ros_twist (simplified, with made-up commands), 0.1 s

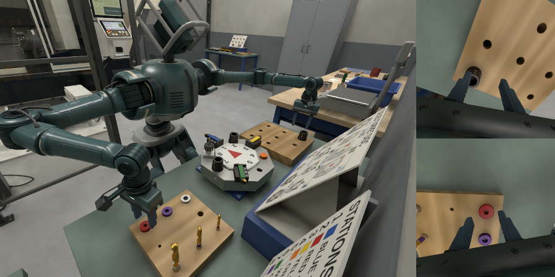R 350 -416 872, 0 0 -100, -99 -13 0, 47. L 545 390 933, 0 0 -100, -100 -8 0, 54. Base. Camera 687 -593 1350, -51 69 -51, 79 61 4

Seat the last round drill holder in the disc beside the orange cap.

right_twist: {linear: {x: 0.000, y: 0.000, z: 0.000}, angular: {x: 0.00, y: 0.00, z: 0.00}}
right_gripper: {position: 0.047}
left_twist: {linear: {x: 0.054, y: 0.072, z: -0.024}, angular: {x: 0.07, y: -0.07, z: 0.08}}
left_gripper: {position: 0.054}
cmd_vel: {linear: {x: 0.000, y: 0.000}, angular: {z: 0.00}}
